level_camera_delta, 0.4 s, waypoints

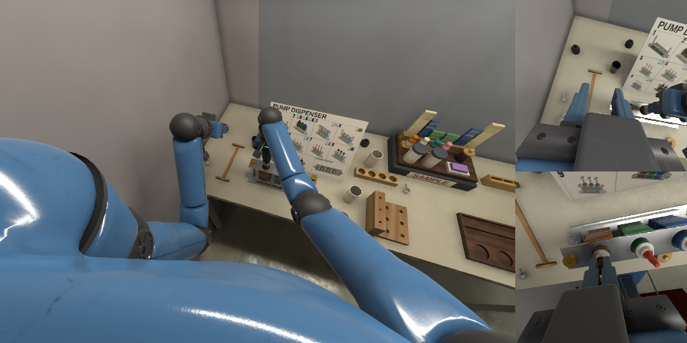R 40 678 483, 0 100 -1, 95 0 -31, 8. L -141 531 515, 19 71 68, 96 0 -27, 38. Base. Head 18 58. Camera 1653, 0 85 53, 100 0 0

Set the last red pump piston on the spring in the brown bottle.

R500500500500500500516 L500500500 B500500500 E499500
